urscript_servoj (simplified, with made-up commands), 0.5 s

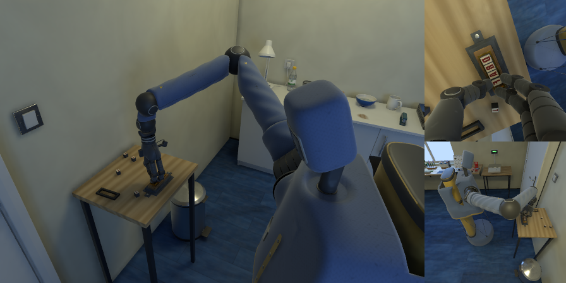R joints 131 56 -135 116 -71 22 5, 648 -395 855, -7 8 -99, -76 65 11, 8, tips 0 -16 175, 15 18 178, -15 10 175. Torso joints 515. Base. Camera 216 491 1658, 16 -83 -54, -98 -21 2
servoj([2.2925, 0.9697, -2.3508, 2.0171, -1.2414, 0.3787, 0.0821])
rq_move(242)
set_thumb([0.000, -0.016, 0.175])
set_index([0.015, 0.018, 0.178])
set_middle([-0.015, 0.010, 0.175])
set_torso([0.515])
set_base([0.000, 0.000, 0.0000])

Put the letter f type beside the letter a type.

servoj([2.2890, 0.9727, -2.3523, 2.0156, -1.2404, 0.3744, 0.0780])
rq_move(255)
set_thumb([0.000, -0.011, 0.174])
set_index([0.015, 0.011, 0.175])
set_base([0.000, 0.000, -0.0002])
